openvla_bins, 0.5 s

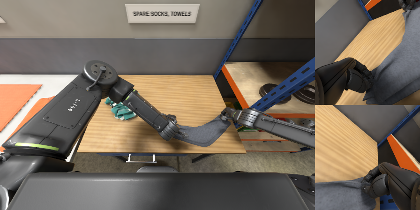R 391 79 631, 0 58 82, 27 -79 56, 0, tips 13 33 103, 21 45 105, 5 44 104, -9 35 49, -18 34 45. L 78 120 603, 0 58 82, -25 79 -56, 0, tips 13 -33 103, 21 -44 105, 5 -45 105, -9 -35 50, -19 -34 44. Base. Head 0 55. Camera 1404, 0 -57 -82

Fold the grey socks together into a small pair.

128 128 128 128 128 128 82 128 123 128 127 133 128 128 134 128 128 128 130 127 128 129 128 128 128 128 128 128 83 128 134 129 128 121 128 128 123 128 128 128 131 128 128 129 128 128 128 128 128
